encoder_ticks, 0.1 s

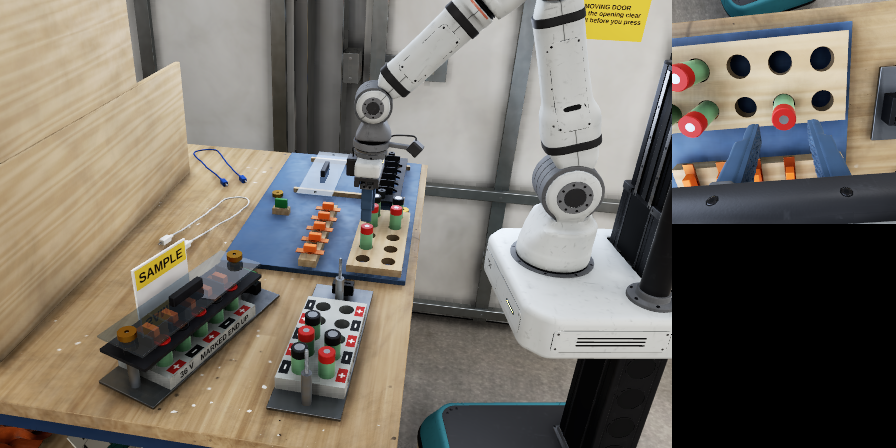R joints 6 9 127 0 43 6, 441 -40 113, 0 0 -100, 20 98 0, 42. Torso joints 441. Camera 550 1066 667, -4 -88 -47, -100 3 2
2115,2154,3498,2047,2539,2115,42,441

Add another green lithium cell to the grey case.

2114,2162,3504,2046,2525,2117,42,441
